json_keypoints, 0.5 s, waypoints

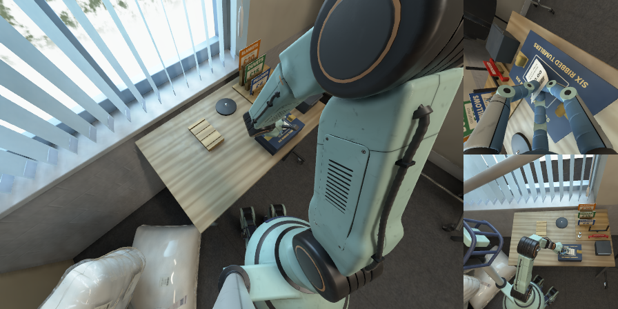R 422 -35 113, 41 -56 -72, -47 55 -69, 0, tips 0 -11 146, 6 2 147, -6 2 148. Base. Camera 35 206 690, 42 -3 -91, -7 -100 0
{"arm": {"points": [373.4, 32.6, 199.7, 426.8, -40.1, 119.9, 417.5, -29.0, 106.1], "thumb": [0.0, -11.0, 146.4], "index": [6.0, 2.0, 147.3], "middle": [-5.6, 1.7, 147.7]}, "base": [0.0, 0.0, 0.000]}

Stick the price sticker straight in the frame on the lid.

{"arm": {"points": [391.3, 10.9, 217.0, 429.8, -41.5, 115.7, 418.6, -27.8, 106.3], "thumb": [0.0, -5.5, 143.6], "index": [-3.5, -1.7, 141.9], "middle": [4.4, -2.2, 142.2]}, "base": [0.1, 0.0, 0.000]}
